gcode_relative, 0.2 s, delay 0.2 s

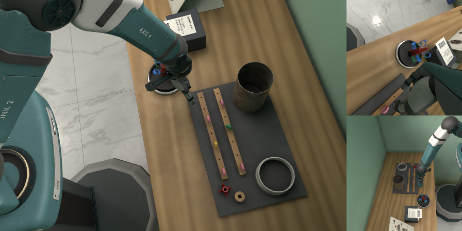R 481 185 116, 26 -52 -81, -8 83 -56, 17, tips 15 24 124, 15 69 125, 6 43 74. Base. Camera 418 -187 945, 1 36 -93, 97 -22 -8

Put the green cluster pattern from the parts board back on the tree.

G91 G1 X6.7 Y-6.0 Z-0.6 A1.9 B0.0 C-7.8 S16.9
